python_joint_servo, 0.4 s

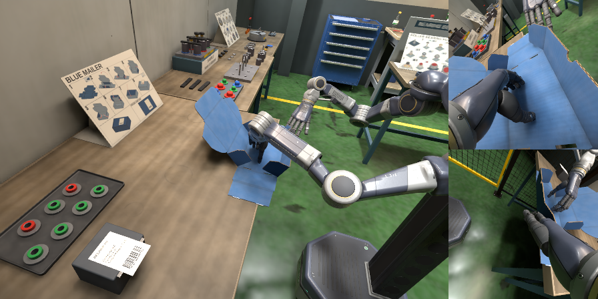R joints 58 52 -58 90 80 -95 -55, 460 -238 854, 0 0 -100, 27 96 0, 30, tips 55 104 75, 27 143 96, 4 154 102, -17 145 97, -38 120 89. L joints 11 72 -58 45 87 -78 -54, 605 16 868, -5 -3 -100, -18 98 -2, 72, tips 15 -3 125, 21 -91 126, 4 -89 126, -12 -92 121, -27 -91 108. Torso joints 495. Base. Camera 541 832 1481, 20 -77 -61, -95 -31 8
right.servo_j([1.020, 0.910, -1.013, 1.574, 1.399, -1.663, -0.957])
right.gripper.move(0.030)
right.move_thumb(0.055, 0.104, 0.075)
right.move_index(0.027, 0.143, 0.096)
right.move_middle(0.004, 0.154, 0.102)
right.move_ring(-0.017, 0.145, 0.097)
right.move_little(-0.038, 0.120, 0.089)
left.servo_j([0.197, 1.262, -1.006, 0.794, 1.514, -1.359, -0.938])
left.gripper.move(0.072)
left.move_thumb(0.015, -0.003, 0.125)
left.move_index(0.021, -0.091, 0.126)
left.move_middle(0.004, -0.089, 0.126)
left.move_ring(-0.012, -0.092, 0.121)
left.move_little(-0.027, -0.091, 0.108)
torso.move(0.495)
base.move(0.000, 0.000, 0.000)

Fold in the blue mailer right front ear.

right.servo_j([0.757, 1.105, -0.954, 1.225, 1.527, -1.654, -1.122])
right.gripper.move(0.029)
right.move_thumb(0.056, 0.104, 0.075)
right.move_middle(0.004, 0.153, 0.102)
right.move_ring(-0.018, 0.145, 0.097)
right.move_little(-0.040, 0.122, 0.086)
left.servo_j([0.180, 1.250, -1.015, 0.752, 1.509, -1.356, -0.957])
left.gripper.move(0.076)
left.move_thumb(0.014, -0.006, 0.125)
left.move_index(0.021, -0.090, 0.126)
left.move_middle(0.002, -0.102, 0.126)
left.move_ring(-0.012, -0.091, 0.121)
left.move_little(-0.027, -0.093, 0.107)
torso.move(0.494)
